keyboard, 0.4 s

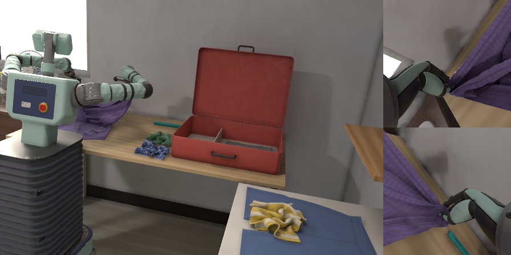R -367 552 2252, 0 100 -1, 9 1 100, 0, tips 17 36 103, 20 49 105, 2 46 105. L -736 553 2351, -1 100 0, -45 -1 -89, 0, tips 14 -38 102, 17 -44 105, 4 -42 103. Base. Camera 748, 2 31 95, 100 -8 0

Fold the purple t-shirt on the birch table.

R> a1 r2 s3 L> a1 r2 s3 B 2 0 0.0
